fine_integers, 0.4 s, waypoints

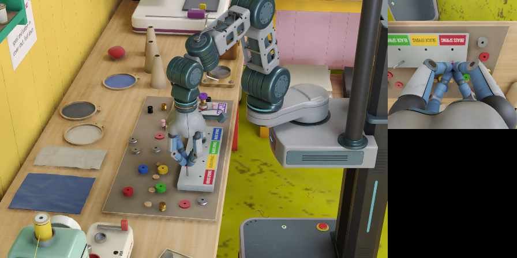R 431 358 90, 0 0 -100, 78 63 0, 7, tips 0 -13 157, 14 0 158, 0 13 157, -12 0 158. Base. Camera 366 1797 1096, 3 -84 -54, -100 -2 -1
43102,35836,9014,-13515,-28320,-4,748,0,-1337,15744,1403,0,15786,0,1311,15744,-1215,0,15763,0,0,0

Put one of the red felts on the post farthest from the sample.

43099,35829,8973,-13512,-28321,-6,1169,0,-1541,15749,1606,0,15790,0,1515,15748,-1421,0,15768,8,0,-4
